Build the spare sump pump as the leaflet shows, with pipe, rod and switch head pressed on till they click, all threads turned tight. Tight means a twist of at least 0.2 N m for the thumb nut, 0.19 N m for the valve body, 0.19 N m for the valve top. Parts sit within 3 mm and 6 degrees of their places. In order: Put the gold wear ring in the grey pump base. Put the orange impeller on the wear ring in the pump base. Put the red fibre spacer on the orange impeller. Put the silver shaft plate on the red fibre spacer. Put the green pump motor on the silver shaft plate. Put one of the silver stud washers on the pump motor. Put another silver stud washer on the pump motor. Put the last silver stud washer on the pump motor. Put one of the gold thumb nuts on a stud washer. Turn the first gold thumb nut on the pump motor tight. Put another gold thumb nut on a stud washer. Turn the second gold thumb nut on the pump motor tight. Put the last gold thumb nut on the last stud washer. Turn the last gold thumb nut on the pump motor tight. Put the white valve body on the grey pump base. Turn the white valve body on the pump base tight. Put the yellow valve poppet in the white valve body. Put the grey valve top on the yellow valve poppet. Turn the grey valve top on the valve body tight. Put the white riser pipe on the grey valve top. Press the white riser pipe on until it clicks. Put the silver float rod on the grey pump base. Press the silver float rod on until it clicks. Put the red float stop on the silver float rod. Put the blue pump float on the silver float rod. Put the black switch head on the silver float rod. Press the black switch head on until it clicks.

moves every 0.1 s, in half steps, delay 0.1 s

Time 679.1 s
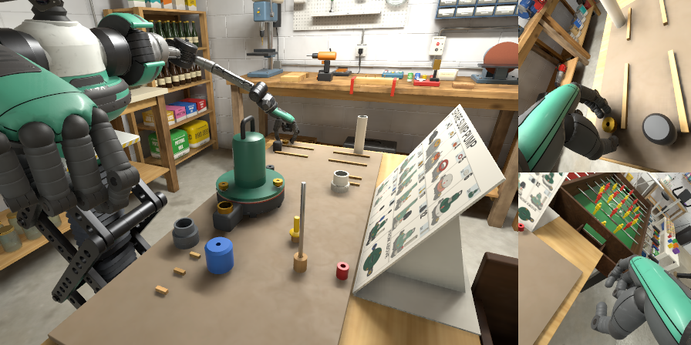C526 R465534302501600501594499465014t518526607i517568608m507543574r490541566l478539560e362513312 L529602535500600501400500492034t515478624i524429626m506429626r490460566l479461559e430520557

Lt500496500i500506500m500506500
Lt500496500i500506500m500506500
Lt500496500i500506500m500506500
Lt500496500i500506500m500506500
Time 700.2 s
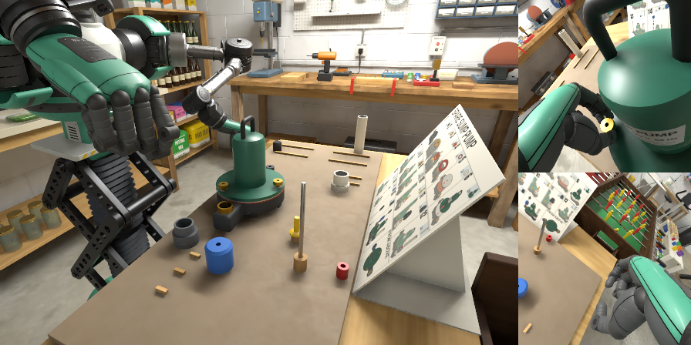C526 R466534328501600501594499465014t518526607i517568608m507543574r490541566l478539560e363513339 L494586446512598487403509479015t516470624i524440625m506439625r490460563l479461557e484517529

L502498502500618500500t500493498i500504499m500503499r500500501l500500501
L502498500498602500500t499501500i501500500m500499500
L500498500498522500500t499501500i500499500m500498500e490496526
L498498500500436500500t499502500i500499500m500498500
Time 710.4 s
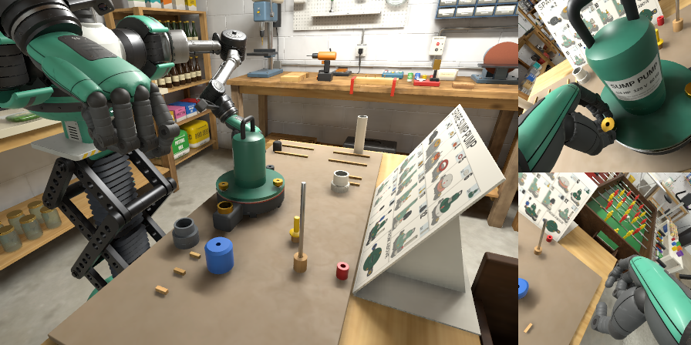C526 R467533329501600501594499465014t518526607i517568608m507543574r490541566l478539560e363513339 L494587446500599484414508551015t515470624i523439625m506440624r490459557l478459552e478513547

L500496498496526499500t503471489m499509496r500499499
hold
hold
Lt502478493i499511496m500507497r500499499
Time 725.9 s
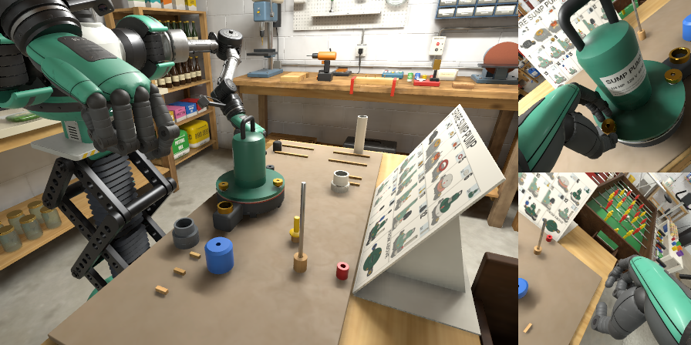C526 R466534328501600501594499465014t518526607i517568608m507543574r490541566l478539560e363513339 L494587446499598482419509558026t516476624i523434625m506435625r490460559l478460553e476513549

L498502502502410502500i500499500
L496502499500388498500r500500503l501501505
L495500497500384498500i501502500m500502500r500499505l500501505e535534371
L495500497502384498500t499496500i500504500m500504500
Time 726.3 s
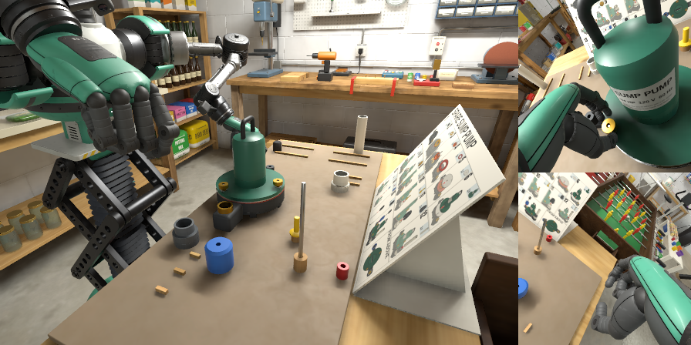C526 R466534328501600500594499465014t518526607i517568608m507543574r490541566l478539560e363513339 L494587446510598485401508487026t516475624i523433625m506434625r490460563l479461558e484519530

L496498499502392498500t499501500i500504500m500504500e507542384
L496498499502430500500i500504500m500504500
L498498500502480500500i500504500m500504500
L500502502500542500500i500504500m500499500
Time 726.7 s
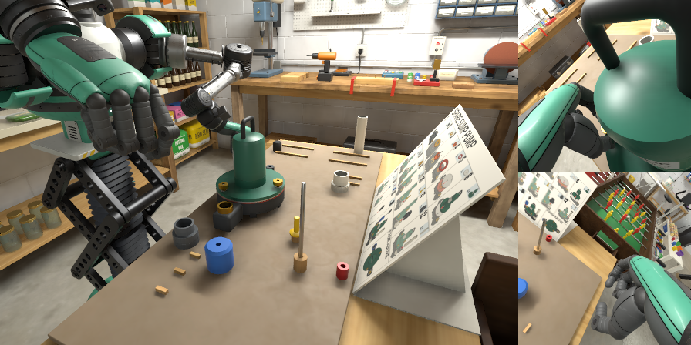C526 R467534328501600501594499465014t518526607i517568608m507543574r490541566l478539560e363513339 L494587446516598493420509441022t514475624i524439625m506438625r490460566l478461560e485525514

L503500504500590500500i500504500m500499500e499460589
L503498504500612502500i500504500
L500498502500618502500t500498500i500493500m500495500e473458627
L500500500500618500500i500490499
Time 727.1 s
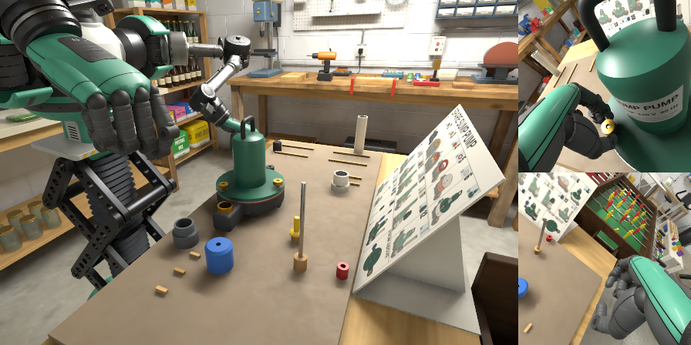C526 R466534328501600501594499465014t518526607i517568608m507543574r490541566l478539560e363513339 L495587446507599484401508512023t515476624i524440626m506436625r490460566l478461560e482516537

L500498500498602500500i499490499
L498496500498522500500i500496500m500499500
L498498500498434500500e524512444
L498500498498394500500i500502500
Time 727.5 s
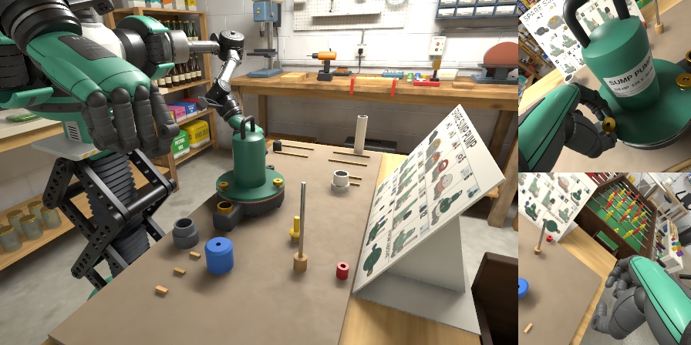C526 R466533329501600500594499465014t518526607i517568608m507543574r490541566l478539560e363513339 L494587446503599483405508530027t515474624i524431625m506433625r490460566l478461560e480515542

L497498496500384498500t500498500m500503500e534534374
L495500497502384498500t500500501i500504500m500505500
L495498497502392498500t501500500m500505500e508542381
L496500499502430500500t501500500i500504500m500505500
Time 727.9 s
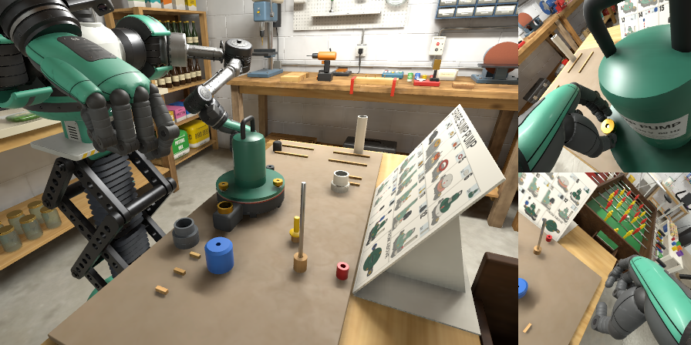C526 R466534328501600501594499465014t518526607i517568608m507543574r490541566l478539560e363513339 L494587446515598491414509450024t514475625i524435625m506437625r490460566l478461560e485523517

L498500500502478500500i500504500m500505500
L502500502500540500500i500504500m500500499
L503500504500590500500i500504500m500499499e499460589
L501498504500612500500i500504500
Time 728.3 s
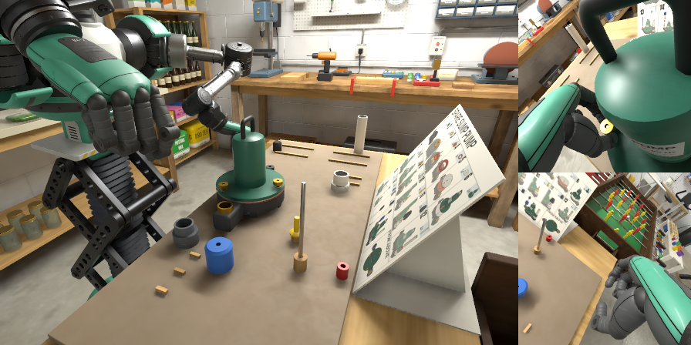C526 R467534328501600501594499465014t518526607i517568608m507543574r490541566l478539560e363513339 L494587446513598488405509469021t515475625i524439625m506438625r490460566l478461560e485521523

L500498502500616500500t500498500i500493500m500494501e473460627
L500498500500618502500i500492500
L500498500498602502500i500492500m500496500
L500498500496520501500i500497500e489496524
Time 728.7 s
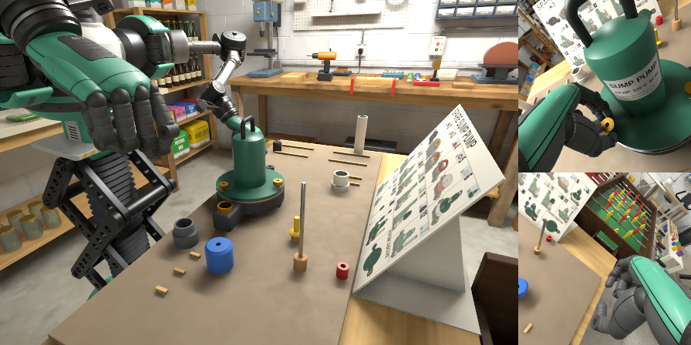C526 R466533329501600501594499465014t518526607i517568608m507543574r490541566l478539560e363513339 L494587446500599484413508549026t515474625i524432625m507433626r490460566l478461560e478514547

L500498500498434498500i500501500
L498500498500394498500i500501500e539526395
L497500496500384500500t500496500i500503500m500502500
L497498496500382500500t500494500i500505500m500505500e523538369
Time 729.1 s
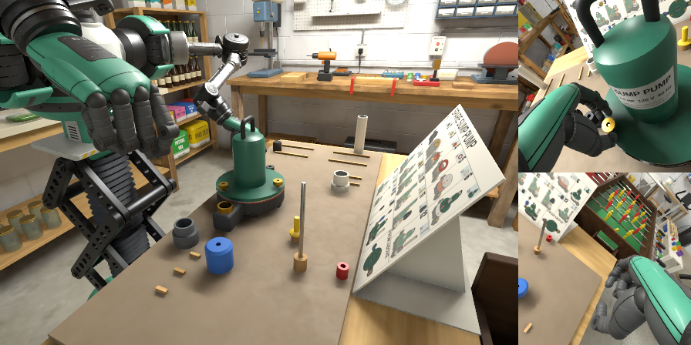C526 R466534328501600501594499465014t518526607i517568608m507543574r490541566l478539560e363513339 L494587446510598486401508488026t515474625i524433625m507433625r490460566l478461560e484519530

L496498499502390498500t500499500i500505500
L498498498502430498500i500505500m500505500
L500500500502478500500i500505500m500505500
L502500502500540500500i500505500m500499500
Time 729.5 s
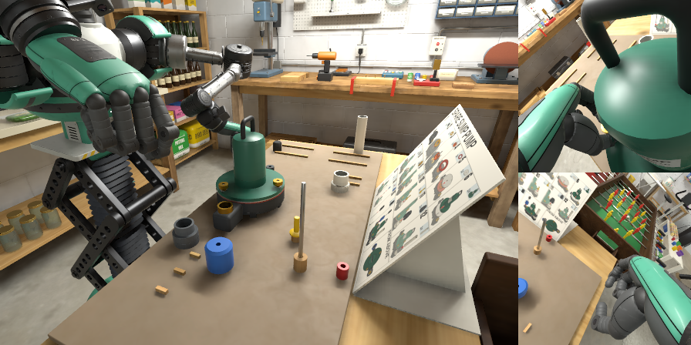C526 R467534328501600501594499465014t518526607i517568608m507543574r490541566l478539560e363513339 L494587446516598493420509441020t515473625i524439626m507438625r490460566l478461560e485525514

L503500504500590500500i500506500m500499500e499456587
L501498504500612500500i500506500
L500500502500616502500t499497499i500501499m500502500
L500500502500618502500t499498500i499499499m500501500e460468623
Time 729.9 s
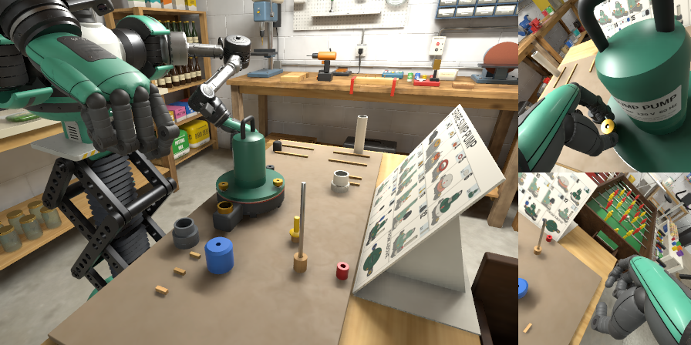C526 R466534328501600501594499465014t518526607i517568608m507543574r490541566l478539560e363513339 L494587446507599485401509512020t516474625i525442627m507437625r490460566l478461560e482517536

L500498502498602500500t499500500i499499499m500500499
L498498502498522498500t499502500i499499500m500498500
L498500500498436500500t500503500i500499500m500497500e523516448
L496500499498394500500t500504500i500499500m500496501
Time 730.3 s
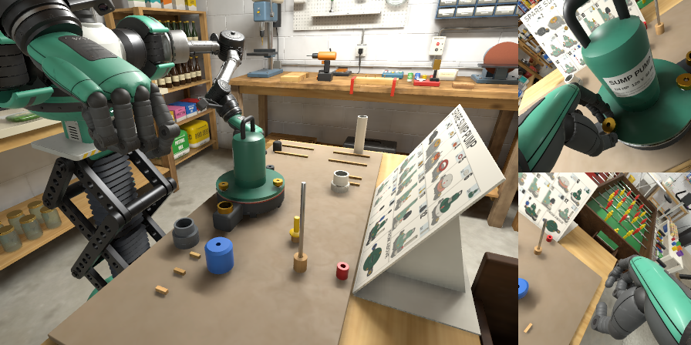C526 R466533329501600500594499465014t518526607i517568608m507543574r490541566l478539560e363513339 L494587446504599483405509530023t515476625i524438626m507437625r490460566l478461560e480516542

L498498498500384498500t500493499i500503499m500503500e535530373
L495500497502382498500t500491499m500505500
L495498497502390500500e508542381
L496498499502430500500t501498500m500505500
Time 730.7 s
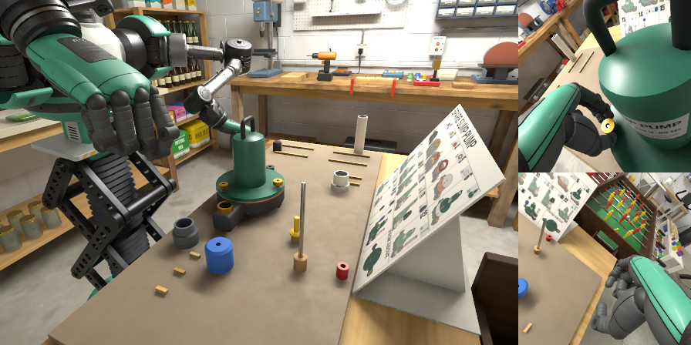C526 R466534328501600501594499465014t518526607i517568608m507543574r490541566l478539560e363513339 L494587446515598491414508449018t513473625i524439626m507439626r490460566l478461560e485524517

L500498500502480498500t502493499i499504499m500503499
L502500502500540500500t503482495i498510497m499507496r500500498l501499498
L502500502498588500500t504472490i497514495m499511494r500500497e499460589
L502500502500612500500t504470488i497515494m499512494l501499497
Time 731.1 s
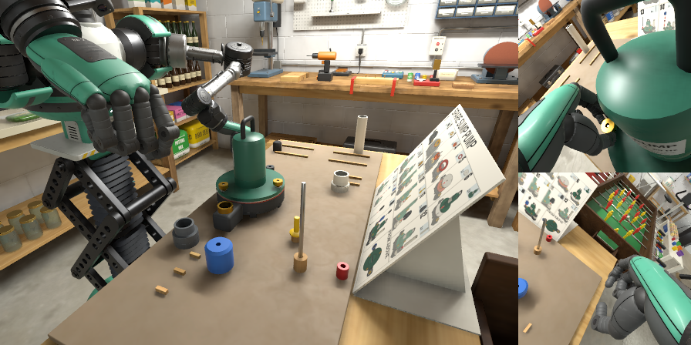C526 R466534328501600501594499465014t518526607i517568608m507543574r490541566l478539560e363513339 L494587446513598488405509469016t514472625i524440626m506441625r490459564l479461558e485521523

L504498501500616500500t504470489i497516494r500500497
L504498501500616502500r500500497l500500498e460468623
L502498500498610500500t503471489l500500498
L502496500498570498500r500500497l500500498
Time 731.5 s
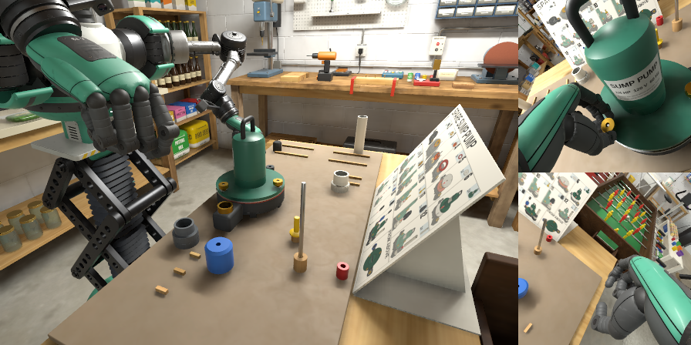C526 R466534328501600501594499465014t518526607i517568608m507543574r490541566l478539560e363513339 L494587446500599483414508551015t515470624i524440626m506441624r490460561l479460555e478514548

hold
L500498500498504500500r500499497l500499498
Lt500479493i497513495m500508497l500499498
Lt500480493r500499498l500499498
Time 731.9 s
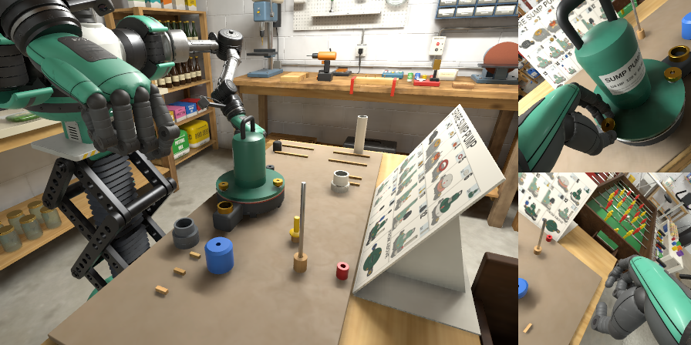C526 R466534328501600501594499465014t518526607i517568608m507543574r490541566l478539560e363513339 L494587446498598483421509560015t515470624i524440626m506441625r490459558l479459553e476514550

Lt500484496i498510497m500506498
Lt500495499i500504499m500502499r500500501l500500501
Lt501500500i501500500m500500499
L500498500t501501500i500499500m500499500
Lt500501500i499498500m500498500
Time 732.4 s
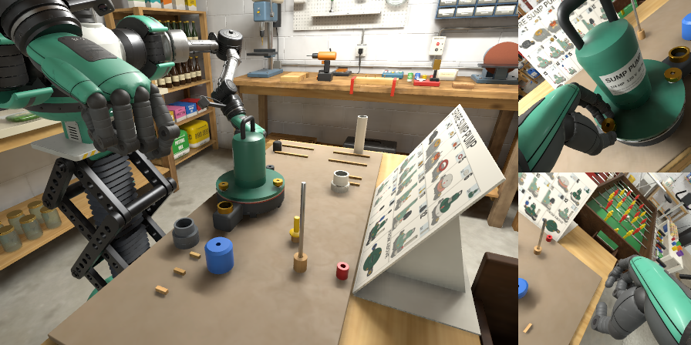C526 R467534328501600501594499465014t518526607i517568608m507543574r490541566l478539560e363513339 L494587446498598482421509560019t515473625i525438626m506439625r490459558l478459553e476514550

Lt500501500i499498500m500498500
Lt500504499i499493499m500494499r500501501l500501501
Lt500503499i500495499m500495500r500501504l501502503
Lt500501499m500496500r500501504
Lt500498500r500500504l501501503
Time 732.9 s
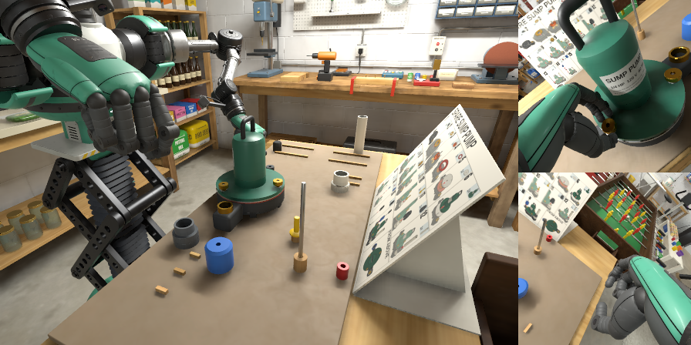C526 R466534328501600501594499465014t518526607i517568608m507543574r490541566l478539560e363513339 L494587446498598482421509560028t515476624i524432625m506434625r490460561l479461555e476514550

L500500500500492500500r500499503
L498502502502452502500r500500502l500500502e517508467
L496502501502408502500i499501500r500500502l500500502
L496500499500388498500e542526389
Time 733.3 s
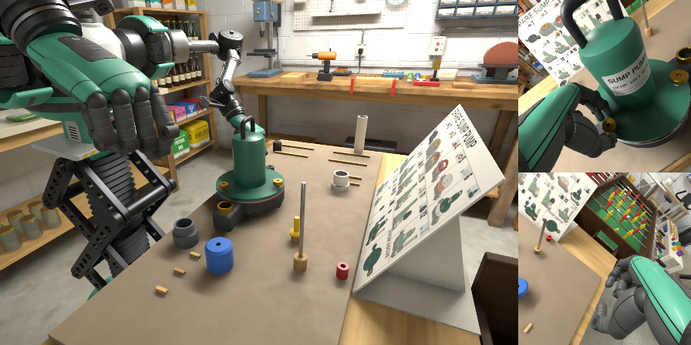C526 R466533329501600500594499465014t518526607i517568608m507543574r490541566l478539560e363513339 L494587446501599483408508539026t515474624i524432625m506433625r491460564l479461558e480516543

L496500499500386498500t500498500i500502500m500502500
L497498496502384498500t500495500i500504500m500504500l500500501e523538369
L495498497502392498500t500500501i500504500
L496498499502430498500t501500500i500505500m500504500
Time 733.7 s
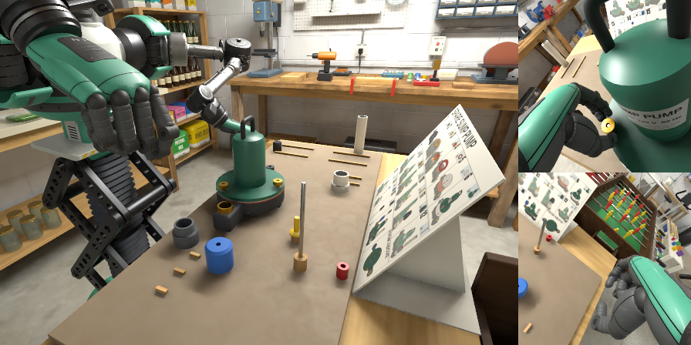C526 R466534328501600501594499465014t518526607i517568608m507543574r490541566l478539560e363513339 L494587446514598489410508457023t514474625i524435625m506436625r491460565l479461559e485524517

L498500500502478500500i500505500m500504500
L502500502500540500500i500505500m500504500e503476536
L503500504500592502500i500505500m500499500
L501498504500612502500t500492498i499502499m500502499e488452619
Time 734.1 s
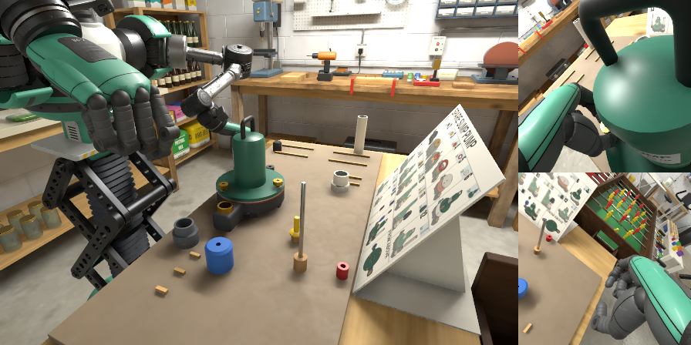C526 R467534328501600501594499465014t518526607i517568608m507543574r490541566l478539560e363514339 L494587446514598489409509459020t515475625i524440626m506439625r491460565l479461560e485521523

L500498502500616500500t501480495i499506497m500506497r499500498l500499498
L500500500500618500500t502471491i498512495m500512495r499500497l501500497
L502498502498610500500t502472490i498514494m500512494l501500497e457474604
L502496502496570501500i497515494m499513494r500500497l501499497
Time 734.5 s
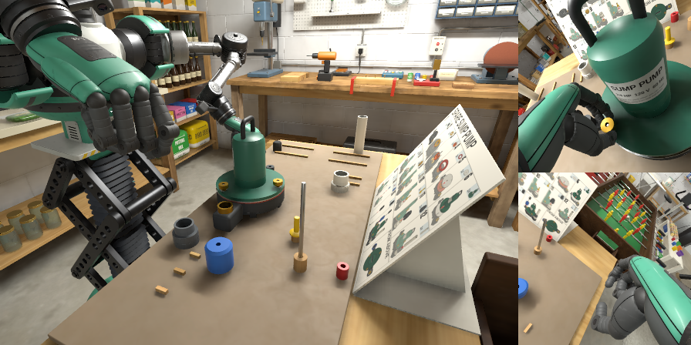C526 R466533328501600501594499465014t518526607i517568608m507543574r490541566l478539560e363513339 L494587446501599484410508542015t516470624i525440625m506440625r490460563l479461558e478514547

Lr500500497l501499497
Lt501474490
L500496500500500498500t500481494i497512496m500509496r500499497l500500498
Lt500482494l500500498
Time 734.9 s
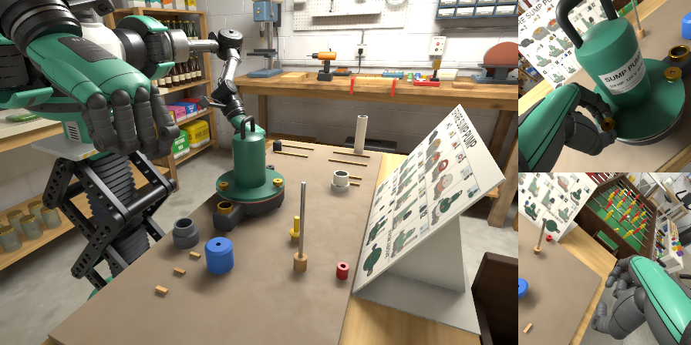C526 R466534328501600501594499465014t518526607i517568608m507543574r490541566l478539560e363513339 L494587446498598483420509560014t516470624i524440625m505440624r490460560l479460554e476513550

Lr500499497l500500498
Ll500499498
hold
Lt500490497i499506498m500504498
Lt500499500i500499500m500501500r500500501l500501501
Lt500501500m500499500
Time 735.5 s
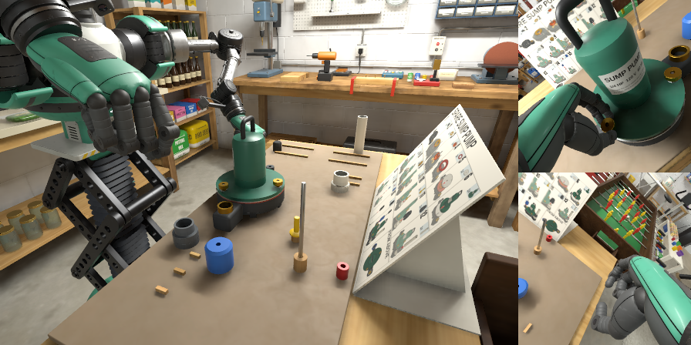C526 R467534328501600501594499465014t518526607i517568608m507543574r490541566l478539560e363513339 L494587446499599483420509560018t516472624i524438626m506439625r490459557l478460552e476513550

Lt500501500i500498500m500498500
Lt500501500i500498500m500498500
Lt500502500i500498500m500497500
Lt500504500i500497500m500497500
L500500500t500503500i500497500m500497500
Lt499500500i500497500r500500502l501500502
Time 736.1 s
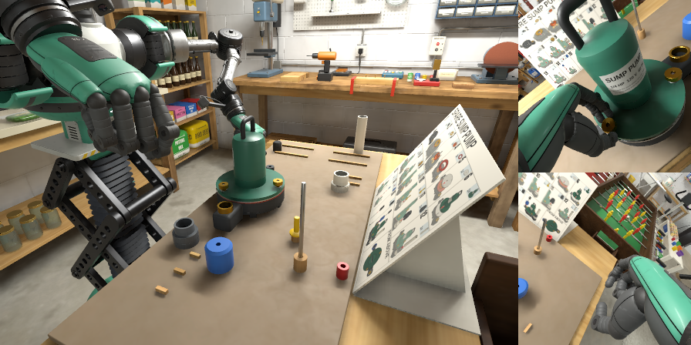C526 R466534328501600501594499465014t518526607i517568608m507543574r490541566l478539560e363513339 L494587446499598483420509560025t516475625i524435626m506435625r490459558l478460553e476513550

Lm500498500
L498500500500474502500r500501506l501501505
L498502500500430502500t500499500e526514445
L498502500500398500500r500501504l500500504
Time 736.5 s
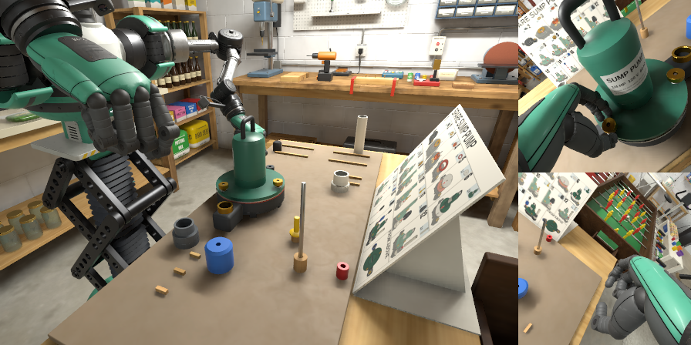C526 R466534329501600501594499465014t518526607i517568608m507543574r490541566l478539560e363513339 L494587446500599483412508547027t515475625i524433626m506433625r490460562l479461556e479515545

L498498498500386498500m501500500r500500502l500500502e538532379
L495498497502384498500t500497500i500507500m501504500r500500502
L495498497502384498500t500499500l500500501e515544370
L496500499502410500500i500507499m500505500
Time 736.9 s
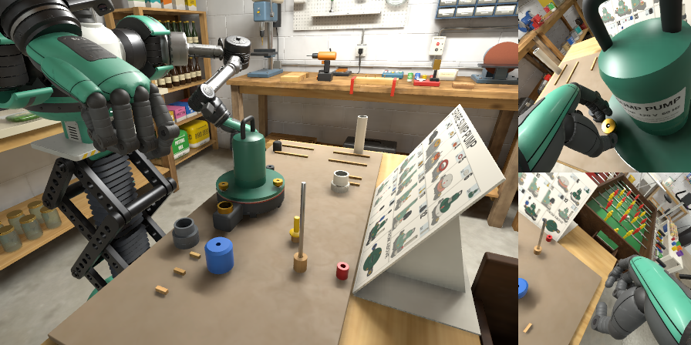C526 R466534328501600501594499465014t518526607i517568608m507543574r490541566l478539560e363513339 L494587446513598488406508467024t515474625i524436626m507435625r490460565l479461559e485523520

L498498498502454500500i500507499m500505500
L500500502502510500500i500506500m500505500
L503500504500568500500i499500500m500505500e501466563
L502500502500604500500t501488497i498504498m499503498r500500499l500500499
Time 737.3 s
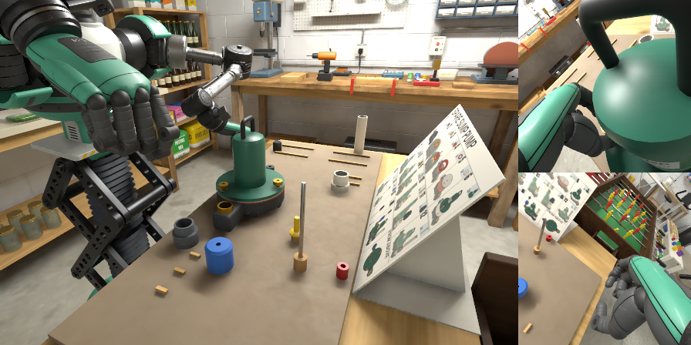C526 R467534328501600501594499465014t518526607i517568608m507543574r490541566l478539560e363513339 L494587446515598491413509451019t515475625i525441626m507440625r490460566l478461560e485522520

L500500502500616500500t501476493i498509496m499506496r500500497l501500497e481456626
L500498500500618500500t502469489i497514494m499509495
L500498502500618502500i497515494r500500497
L502496502498592500500i497516494m500511495r500500497l501500497e464476580
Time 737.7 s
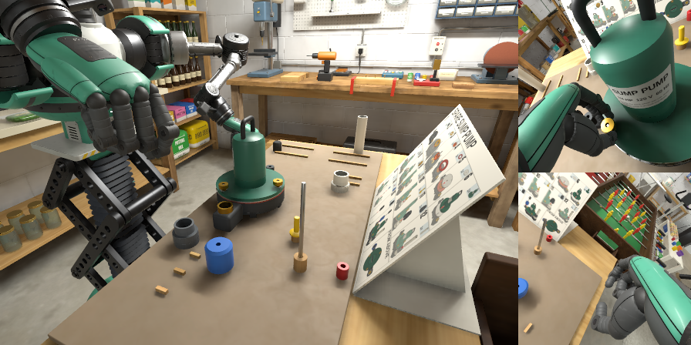C526 R466534328501600501594499465014t518526607i517568608m507543574r490541566l478539560e363514339 L494587446503599484406508533015t516471624i524440626m506441624r490460563l479461557e479515545

L502496502496546499500t500474490i497517493
Lr500500497
Lr500500497l500500498
Lt499476492i497516494m500510496l500500498
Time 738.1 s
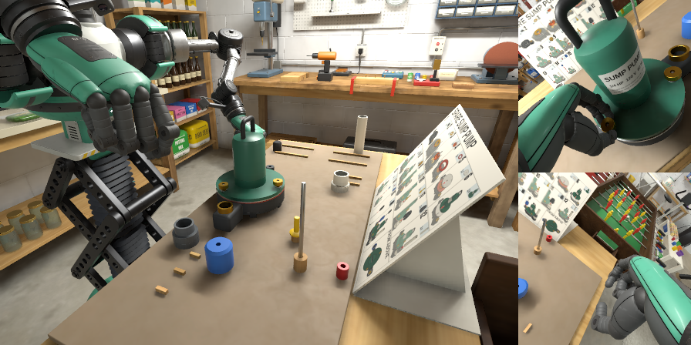C526 R466534328501600501594499465014t518526607i517568608m507543574r490541566l478539560e363513339 L494587446498599483421509560015t516470624i524440626m506441624r491460560l479461554e476513550

Lt499488496i499508497m500505498r500500499l500500499
L500496502t501500500i501500500m500501500r500500502l500500501
Lt500501500i500499500m500499500r500500502
Lt500501500i499498500m500499500
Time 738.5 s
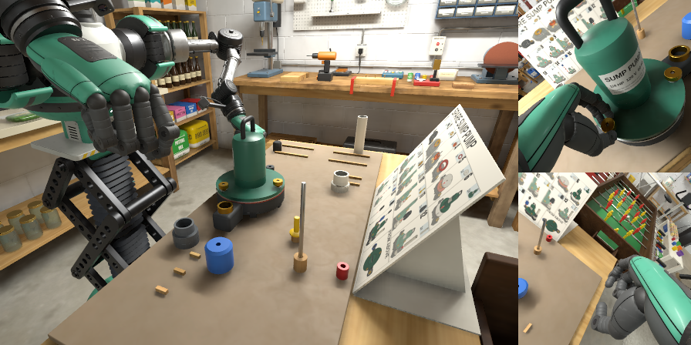C526 R467534328501600501594499465014t518526607i517568608m507543574r490541566l478539560e363513339 L494587446498598483421509560017t516472624i525439626m506440625r491460560l479461554e476513550

Lt500501500i499498500m500498500
Lt500502499i499498499m500497499
Lt500504499i500497499m500496499
Lt500503500
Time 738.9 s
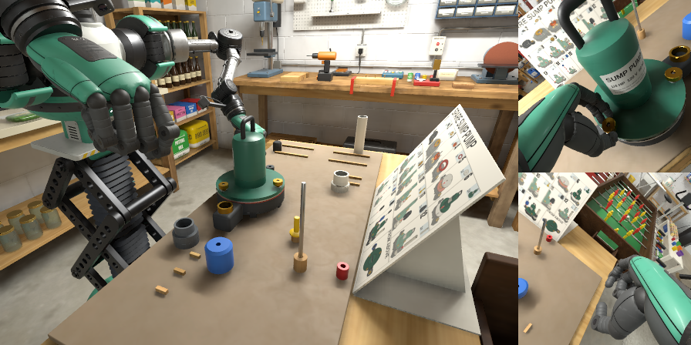C526 R466534328501600501594499465014t518526607i517568608m507543574r490541566l478539560e363513339 L494587446498598483421509560022t516474624i524436626m506437624r491460560l479461554e476513550

Lt500500501i500497500r500500501l501500501
Lt499498501m500498501r500500502l500500502
L498500500500474500500m500498501l500500504
L498500500500428502500r500500502
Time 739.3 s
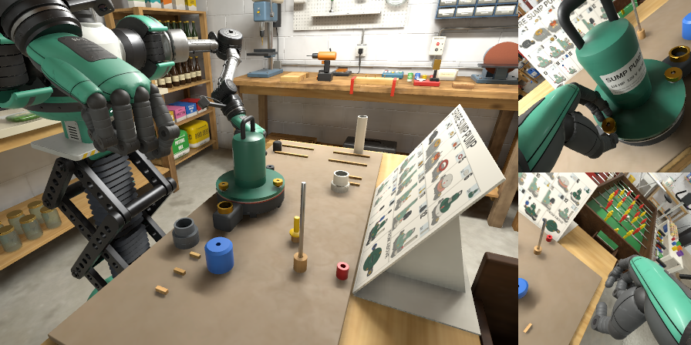C526 R466534328501600501594499465014t518526607i517568608m507543574r490541566l478539560e363513339 L495587446499598483419509558026t516475625i524433625m506434625r491460562l479461556e477514549

L496500501500396500500r500500502l500500502e540524405
L496500499502386498500l500500502
L497498496502384498500t500494500i500504500m500504500r499499503e531534368
L497498496502384500500t500499500
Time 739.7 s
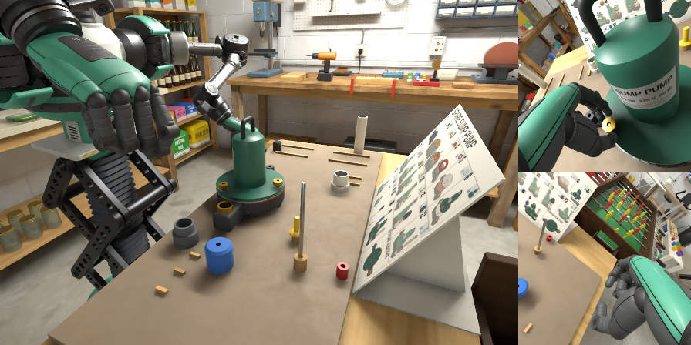C526 R466534328501600501594499465014t518526607i517568608m507543574r490541566l478539560e363513339 L494587446510598485401509487026t515474625i524433625m506433625r491460564l479461559e485520526

L496498499502410500500i500505500m500505500
L498500498502454498500i500505500m500505500
L500500500502510500500i500505500m500505500e503488504
L503500504500568500500i500505500m500505500
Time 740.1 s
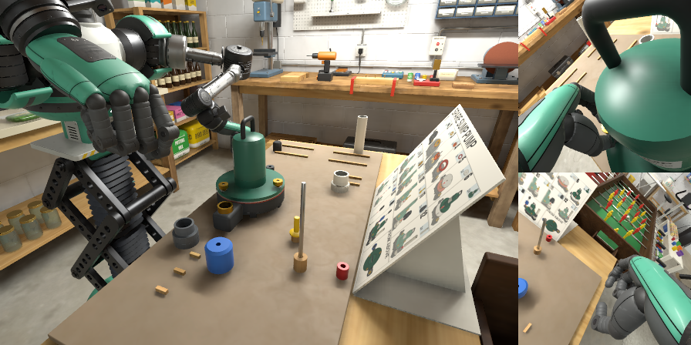C526 R466534328501600501594499465014t518526607i517568608m507543574r490541566l478539560e363513339 L494587446516598493420509441020t515474625i524439625m506439625r490460566l478461560e485525516

L503500504500604500500t500493498i500502499m500502499
L500500502500616500500t500481495i499506498m500505497r500500498l500500498e479460629
L500500500500618502500t502472490i498511495m499508495r500500497l501500497
L502498500500618502500t502470489i497514494m499511494e457468618
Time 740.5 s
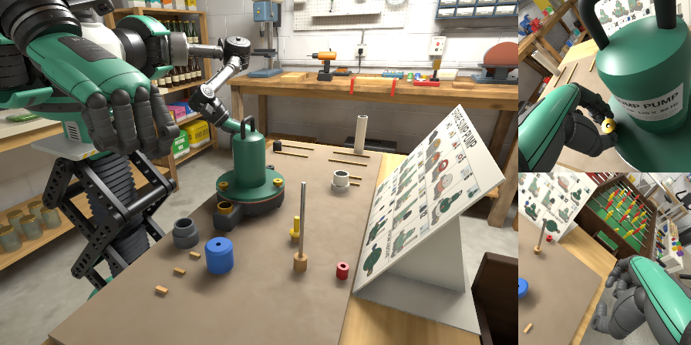C526 R466533329501600501594499465014t518526607i517568608m507543574r490541566l478539560e363513339 L494587446507599484401509512016t516472624i524440626m506441625r490460565l478461559e481517540

L502496500498592500500i497515494m499512495r500500497l501499497
L502494502496544499500t501473490m500512495r500500497
Ll500500498
L500496500498502500500r500500497l500500498
